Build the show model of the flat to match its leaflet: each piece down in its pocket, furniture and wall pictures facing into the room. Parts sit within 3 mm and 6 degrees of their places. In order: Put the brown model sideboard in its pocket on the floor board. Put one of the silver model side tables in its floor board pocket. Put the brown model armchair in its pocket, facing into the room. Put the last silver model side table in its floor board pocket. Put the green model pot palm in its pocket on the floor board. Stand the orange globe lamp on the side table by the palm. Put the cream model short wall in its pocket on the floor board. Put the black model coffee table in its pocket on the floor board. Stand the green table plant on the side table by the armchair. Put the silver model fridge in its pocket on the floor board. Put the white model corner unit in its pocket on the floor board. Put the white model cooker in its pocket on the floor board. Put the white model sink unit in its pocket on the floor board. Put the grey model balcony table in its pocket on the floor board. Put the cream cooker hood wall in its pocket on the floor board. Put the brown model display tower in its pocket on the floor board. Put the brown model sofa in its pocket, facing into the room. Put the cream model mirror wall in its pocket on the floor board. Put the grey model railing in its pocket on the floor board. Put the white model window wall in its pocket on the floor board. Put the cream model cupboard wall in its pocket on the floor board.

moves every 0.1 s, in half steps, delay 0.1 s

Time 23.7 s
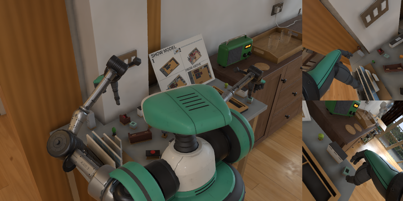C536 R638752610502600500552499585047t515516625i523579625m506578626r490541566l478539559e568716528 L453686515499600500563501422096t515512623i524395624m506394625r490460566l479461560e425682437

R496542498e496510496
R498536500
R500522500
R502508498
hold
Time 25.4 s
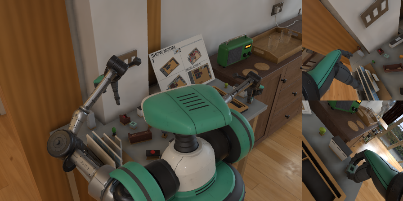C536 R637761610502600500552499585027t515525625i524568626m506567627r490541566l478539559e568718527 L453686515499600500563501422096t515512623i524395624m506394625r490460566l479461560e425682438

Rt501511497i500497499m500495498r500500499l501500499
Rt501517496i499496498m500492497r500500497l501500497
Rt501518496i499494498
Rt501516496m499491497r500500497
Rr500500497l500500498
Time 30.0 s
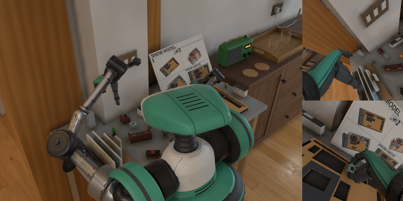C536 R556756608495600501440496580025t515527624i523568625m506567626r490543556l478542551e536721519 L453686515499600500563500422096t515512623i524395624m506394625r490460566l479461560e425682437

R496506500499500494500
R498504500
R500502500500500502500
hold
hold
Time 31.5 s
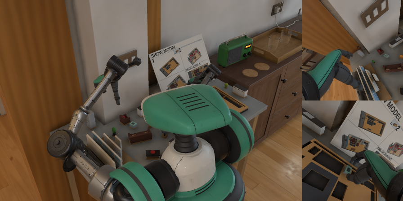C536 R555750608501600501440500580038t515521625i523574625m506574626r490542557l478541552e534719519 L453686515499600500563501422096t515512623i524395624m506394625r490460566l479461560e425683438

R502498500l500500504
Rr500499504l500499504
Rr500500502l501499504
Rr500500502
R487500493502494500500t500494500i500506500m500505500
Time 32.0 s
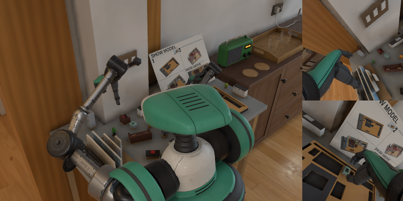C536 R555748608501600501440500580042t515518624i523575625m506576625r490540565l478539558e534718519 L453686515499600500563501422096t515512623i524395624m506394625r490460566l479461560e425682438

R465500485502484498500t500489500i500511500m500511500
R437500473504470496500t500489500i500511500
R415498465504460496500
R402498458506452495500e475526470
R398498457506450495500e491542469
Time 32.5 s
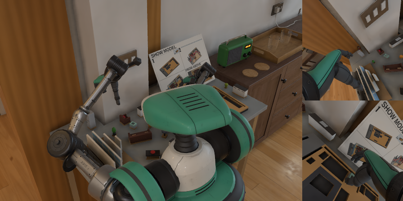C536 R544748603503600503426500567064t515508625i523586625m506586625r490540566l479539559e529720515 L453686515499600500563501422096t515512623i524395624m506394625r490460566l479461560e425682438

R398500455506448495500e506550471
R398500455506448497500e512546475
R398498455506448497500e516540481
R398498457506448499500e521532486
R398500457506450499500e524526494
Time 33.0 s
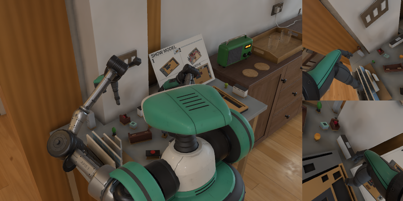C536 R515748591504599512403501524065t515507625i523587625m506587625r490540566l479539560e530732508 L453686515499600500563501422096t515512623i524395624m506394625r490460566l479461560e425682438

R398500457506450499500e522518498
R398500457506448501500e522512504
R398498457508448503500e521502512
R400500457508448503500e518494517
R398498457506448503500e512484521
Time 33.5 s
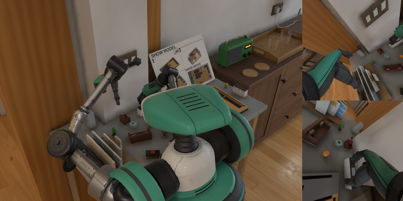C536 R491748581499598518401502483065t515507625i523587625m506587625r490540566l479539560e535735508 L453686515499600500563501422096t515512623i524395624m506394625r490460566l479461560e425682438

R402498458504450504500e508474527
R408500462505454506500e504466528
R421498469505460506500e498464524
R435498474505468506500e494466519
R458500484502480504500e493476513
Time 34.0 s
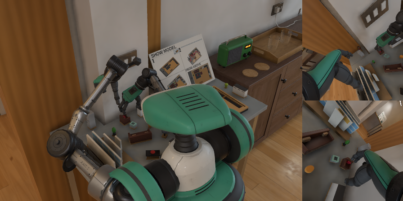C536 R466748570489597520417502444065t515507625i523587625m506587625r490540566l479539560e536728514 L453686515499600500563501422096t515512623i524395624m506394625r490460566l479461560e425682437

R481498494
R496500498500498502500
hold
hold
R500518500498498502500t500505500i500495500m500495500e508502503
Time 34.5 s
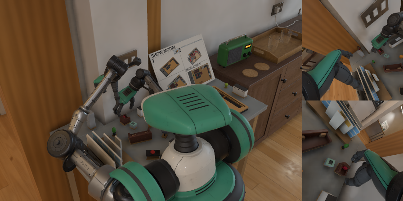C536 R461748568485597521423502437065t515507625i523587625m506587625r490540566l479539560e535725516 L453686515499600500563501422096t515512623i524395624m506394625r490460566l479461560e425682438

R498538500e514506505
R498554500t500505500i500495500m500495500e520510504
R500554500t500504500i500495500m500495500e518512502
R500546500t500504500i500495500m500495500e514510499
R502536500t500504500i500495500m500495500
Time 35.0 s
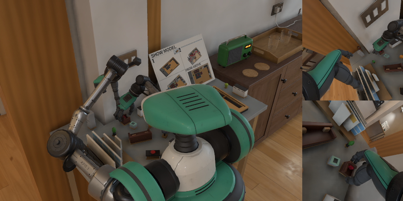C536 R460759568485597520423501436052t515513625i523580625m506580625r490540566l479539560e538726517 L453686515499600500563501422096t515512623i524395624m506394625r490460566l479461560e425682437

R500520498t500504500i500495500m500495500
Rt500504500i500495500m500495500
Rt500504500i500495500m500495500
Rt500504500i500495500m500495500
Rt500499500i500495500m500498500
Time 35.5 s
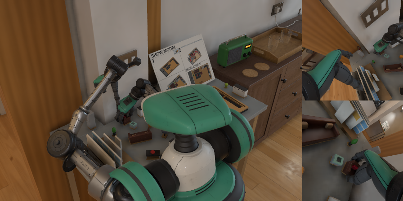C536 R460763568484597520423501436040t515518625i523573625m506573625r490540566l479539560e539727516 L453686515499600500563501422096t515512623i524395624m506394625r490460566l479461560e425682437

Rt500504499i500499499
Rt501511498i500498499m500497499r500500498l500501498
Rt501517497i499496499m500495498r500500497l500500497
R502496500i499494499m500494498l501500497
R504474502500504500500i499492499m500492498r500500497l501500497
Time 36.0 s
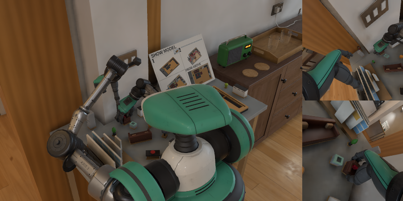C536 R460763568484597520423501436038t515520624i523573625m506572625r490540564l479539557e539727516 L453686515499600500563501422096t515512623i524395624m506394625r490460566l479461560e425682437

R510450503500510500500r500500497
R529430508500526500500l500500498
R549428512502544500500r500500497l500500498
R565440514502556500500
R570460516502562498500r500501497l500501498
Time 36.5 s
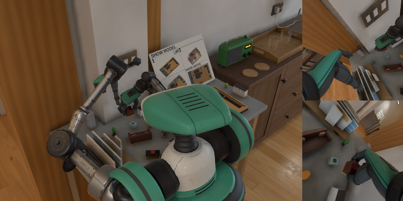C536 R467749570489596524411501454037t515520624i523572625m506572625r490540560l479539554e544730517 L453686515500600500563500422096t515512623i524395624m506394625r490460566l479461560e425682437

R572476518502564498500
R570482518502564498500
R570486518502564496500r500501498l500501499
R570488518502566496500e529524483
R570490518502566496500
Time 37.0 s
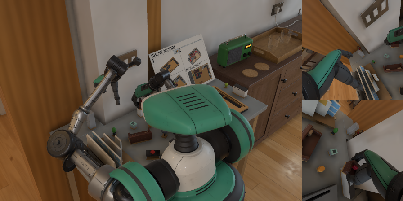C536 R486743575505596527400502509037t515520624i523572625m506572625r490541557l478541552e557739513 L453686515500600500563500422096t515512623i524395624m506394625r490460566l479461560e425682437

R570494518502564496500r500502499l500501499
R570494520502564496500
R570496520502566496500
R570496522500566496500
R572498522499566494500
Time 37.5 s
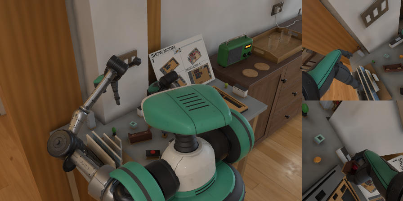C536 R505741580520596521422503562037t515520624i523572625m506572625r490543556l478542551e563743510 L453686515499600500563501422096t515512623i524395624m506394625r490460566l479461560e425682438

R572500522499564494500
R572502522499564494500
R572504522497566494500
R572504522498566496500
R572506522498564496500
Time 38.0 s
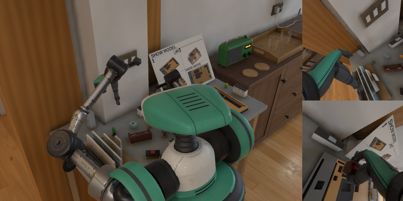C536 R524741585531595505468505595037t515520624i523572625m506572625r490543556l478542551e565742511 L453686515499600500563501422096t515512623i524395624m506394625r490460566l479461560e425682438

R574508522498564496500
R574510522495566494500
R574510524496566496500
R574512524496564496500
R576514523496564496500
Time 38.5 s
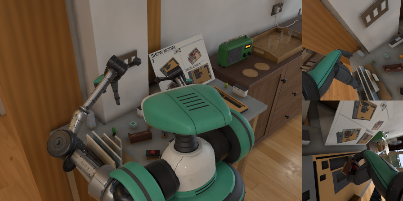C536 R543743590530594485525507597037t515520624i523572625m506572625r490543556l478542551e564739514 L453686515499600500563501422096t515512623i524395624m506394625r490460566l479461560e425682437

R576516521496564496500e488476519
R574518522498564498500e475476518
R566520518498558498500e475476516
R560522515496550498500e483474518
R545526512498538498500
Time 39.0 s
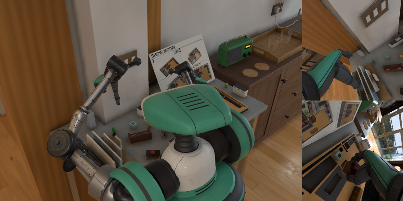C536 R561748595518593469572509569037t515520624i523572625m506572625r490543556l478542551e561733518 L453686515499600500563501422096t515512623i524395624m506394625r490460566l479461560e425682437

R533528509498528500500
R516520505
R506506501500504500500
hold
hold
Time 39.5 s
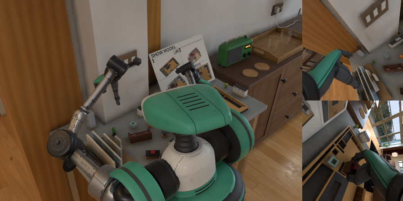C536 R567752597513593465582510556037t515520624i523572625m506572625r490543556l478542551e560730521 L453686515499600500563501422096t515512623i524395624m506394625r490460566l479461560e425682437

hold
R498510498500498500500
R498520496498496500500
R498520496
R500512500
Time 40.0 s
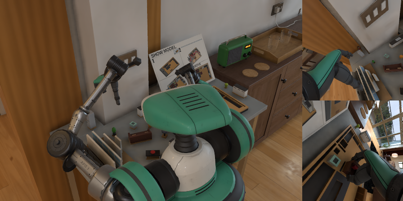C536 R567755596513593465581510557037t515520624i523572625m506572625r490543556l478542551e560731520 L453686515499600500563501422096t515512623i524395624m506394625r490460566l479461560e425682437

R503506508
R503504512502500500500
R500504504514500497500
R497506494526498496500
R499508492528498496500
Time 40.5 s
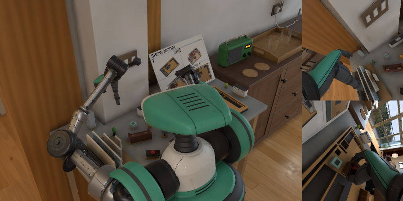C536 R567757597514594470581506558037t514519624i523571625m506571625r490543556l478542551e560732519 L453686515499600500563501422096t515512623i524395624m506394625r490460566l479461560e425682437

R499508492520500496500
R497506494508500499500t503515498
R498506496500500500500
hold
hold
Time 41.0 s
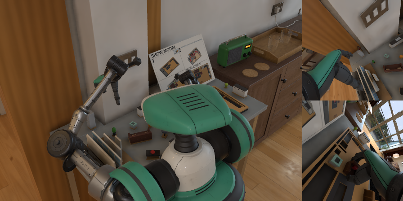C536 R567758596516597480581498559037t515519624i523571625m506571625r490543556l478542551e562739514 L453686515499600500563500422096t515512623i524395624m506394625r490460566l479461560e425682437

hold
Rt501508499i500497499m500496499
R500502498t500499500i500499500m500499500
Ri500501500m500501500
R500496500t500498500i500501500m500502500
R498474500t500498500i500502500m500502500
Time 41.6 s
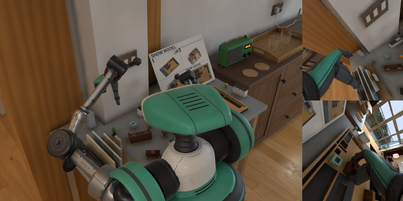C536 R567759596516597480581498559040t515517625i524573625m506573626r490543556l478542551e562739514 L453686515499600500563501422096t515512623i524395624m506394625r490460566l479461560e425682437

R500450500t500497500i500503500m500502500
R500428500t500494500i500508500m500508500r500498504l500498503e484478519
R502424498t500496500l500499503e472474519
R500448498r500498507l501498506e475482512
R500478500l501500504
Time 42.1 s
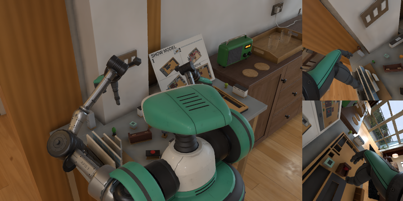C536 R566744596516597481581498559053t514512625i524580625m506581626r490541559l478541553e559735517 L453686515499600500563501422096t515512623i524395624m506394625r490460566l479461560e425682438

Rt501500500l500500503
Rr500500502l500500502
Rr500500502
hold
R487500493500492500500t500501500i500499500m500499500r500500502l501499502e489508493
R465504485502480502500t500506499i500497500m500497499r499500500l501499501e482522479
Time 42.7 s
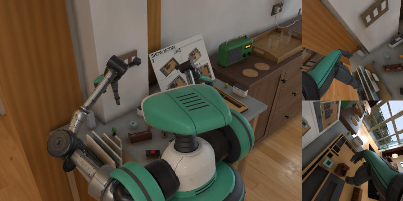C536 R567743596516597480581498559054t515512625i524581625m506582626r490541565l478540558e558734517 L453686515499600500563501422096t515512623i524395624m506394625r490460566l479461560e425682438

R437506473502466504500t500502500i500498500m500497500r500500501
R414506463505452506500t500503500i500498500m500498500
R402508458505444506500t500499500
R398510457505440506500
R396510457503440508500
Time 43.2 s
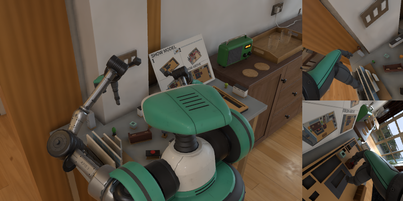C536 R550745589518598489558499581048t515515624i524579625m506579625r490541566l479539559e554743508 L453686515499600500563500422096t515512623i524395624m506394625r490460566l479461560e425682437

R396510455503440508500
R396508457503440508500t500501500e495526462
R398508457501440510500e518518480
R398508459499440510500e530510493
R398510459499440510500e528506500
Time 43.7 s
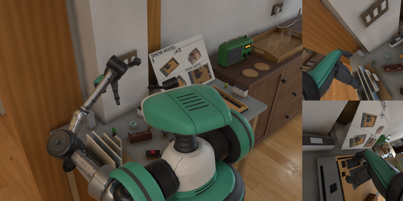C536 R523747578515599500508498600048t515515624i524578625m506579625r490541566l479539559e553750499 L453686515499600500563500422096t515512623i524395624m506394625r490460566l479461560e425682438

R398510459499438510500e516504499
R398510457497438508500e500502498
R398508459497440508500e490498499
R396508461495440508500e497492512
R400508463495442508500e493488517
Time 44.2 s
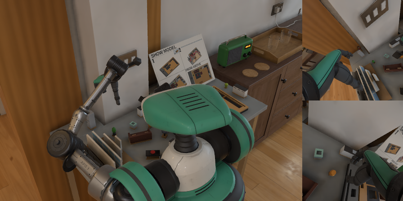C536 R497750567508600505456499590048t515515624i524578625m506579625r490541566l479539559e555751498 L453686515499600500563501422096t515512623i524395624m506394625r490460566l479461560e425682438

R407510464495446508500e483488514
R419508469495452508500
R434506476495460506500
R457502486496474504500e491488515
R479502494
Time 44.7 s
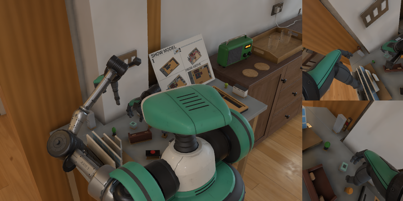C536 R474752558501600502421499562048t515515624i524578625m506579625r490541566l479539559e551748501 L453686515499600500563501422096t515512623i524395624m506394625r490460566l479461560e425682438

hold
hold
R502498500500500500500
R502508500t500505500i500495500m500495500
R502528500
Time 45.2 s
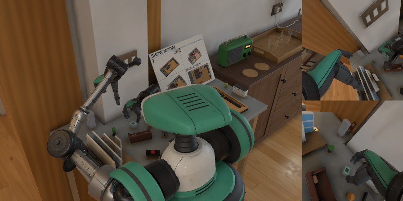C536 R471753557500600501418499558048t515516624i524578625m506579625r490541566l479539559e551747503 L453686515499600500563501422096t515512623i524395624m506394625r490460566l479461560e425682438

R502542498i500495500m500495500
R502540498t500504500i500495500m500495500
R502528500i500495500m500495500
R500514500t500503500i500495500m500495500
Rt500504500i500495500m500495500
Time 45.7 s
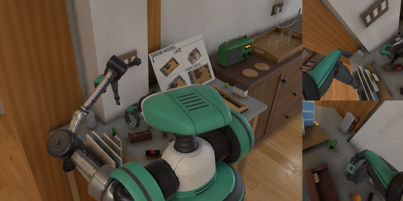C536 R472761557500600501418499558033t515522624i524570625m506570625r490541566l479539559e553750500 L453686515499600500563501422096t515512623i524395624m506394625r490460566l479461560e425682438

Ri500495500m500495500
Rt500504500i500495500m500494500
Rt500502499i500498499m500498499
Rt500508498i500497499m500497498r500500498l500500499
Rt501514496i499495498m500495497r500500497l500500497
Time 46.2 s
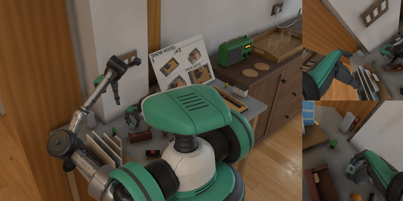C536 R472761557500600501418499558027t515523624i524565625m507565626r490541566l479539559e553750500 L453686515499600500563501422096t515512623i524395624m506394625r490460566l479461560e425682438

Rt501515497
R506488503i499493498m499494498r500500497
R517470509500502498500r500500497l501501498
R538454521501508494500m499493498l501501498
R561450535503512492500r499500497l501501498
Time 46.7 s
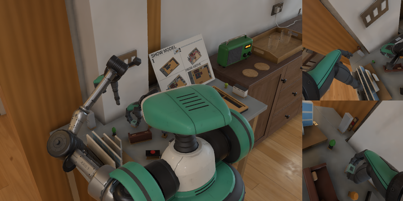C536 R474758558501600501419500558025t515525624i524565625m506566625r491541561l479539555e553749501 L453686515499600500563501422096t515512623i524395624m506394625r490460566l479461560e425682438

R580454545503516490500l500500498
R589464550503518488500r500501497l500500498
R593474554503518486500
R593484554501518484500r500501498l500501498
R593494554501520484500
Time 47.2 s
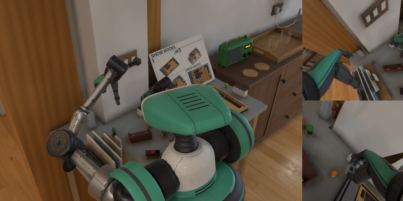C536 R495748571511599503429506570025t515525624i524565625m506565625r490541558l479540553e560745507 L453686515499600500563501422096t515512623i524395624m506394625r490460566l479461560e425682438

R593502554501520486500
R589508550501518486500r500501499l500501499
R580514545501516488500
R566516538501514490500
R553514530501510492500
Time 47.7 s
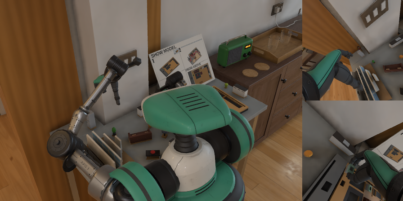C536 R518750584523597501442513580025t515525624i524565625m506565625r490542556l478542551e569742511 L453686515499600500563501422096t515512623i524395624m506394625r490460566l479461560e425682438

R534508519499506494500
hold
hold
R500498498502500500500
hold
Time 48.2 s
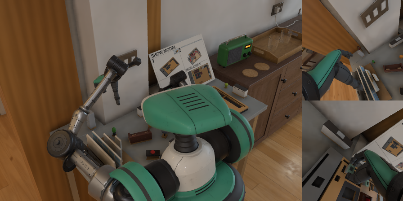C536 R524752587526596499445515582025t515525624i524565625m506565625r490542556l478542551e572741512 L453686515499600500563501422096t515512623i524395624m506394625r490460566l479461560e425682438

R500500500
R500506500
R500518500500500498500
R500522500
R498518498
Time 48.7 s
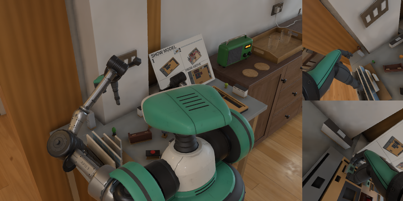C536 R524754587527596500446515583025t515525624i524565625m506565625r490542556l478542551e573741511 L453686515499600500563501422096t515512623i524395624m506394625r490460566l479461560e425682438

R496510498
R490504501
R492502503501500506500
R500502502501500516500
R508504499502498526500
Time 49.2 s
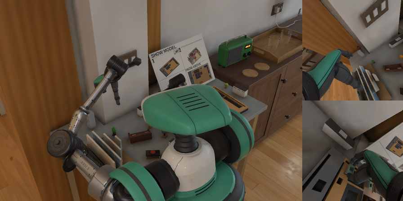C536 R522756587525597500445514583025t514524624i524564625m506565625r490542556l478542551e572742511 L453686515499600500563501422096t515512623i524395624m506394625r490460566l479461560e425682438

R510504501503498530500
R512506501501498530500
R510506499500498526500
R508508499502500518500
R506506499501500506500
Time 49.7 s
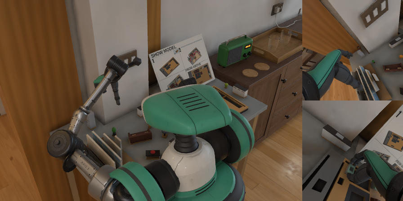C536 R524757587502600501442500582025t515524624i524564625m506565625r490542556l478542551e576747505 L453686515499600500563501422096t515512623i524395624m506394625r490460566l479461560e425682438

R504502500500500498500
Rt502515496i499495499m500495498r499501499
hold
hold
hold
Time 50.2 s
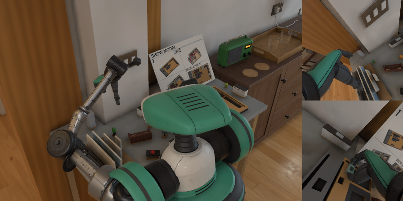C536 R525758587502600501442500582025t515525624i523566625m506566625r490543556l478542551e577748504 L453686515499600500563501422096t515512623i524395624m506394625r490460566l479461560e425682438

R502502500t501510498i499495499m500495499
Rt500503499i500498499m500498499
R500500500t500499500i500501500m500501500
R500496500t500499500
R500484500t500499500i500502500m500502500
